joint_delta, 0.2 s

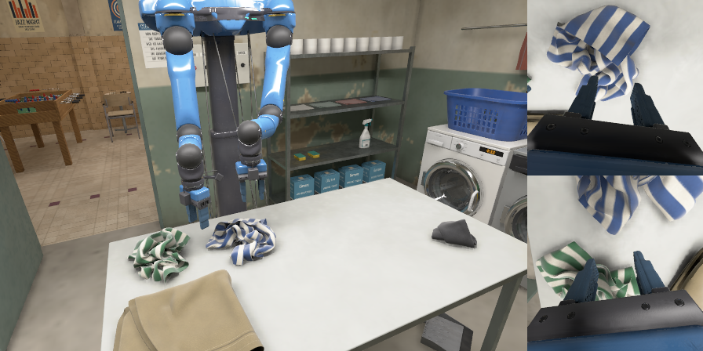R joints 10 14 87 0 -101 56, 516 -290 960, 0 0 -100, 92 40 0, 54. L joints -36 31 70 0 -100 26, 515 -100 1005, 0 0 -100, 18 98 0, 50. Torso joints 837. Base. Camera 1393 -415 1476, -85 35 -39, 39 92 -3

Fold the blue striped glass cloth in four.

R497497499500505512501 L498498494500508417500 B500500500
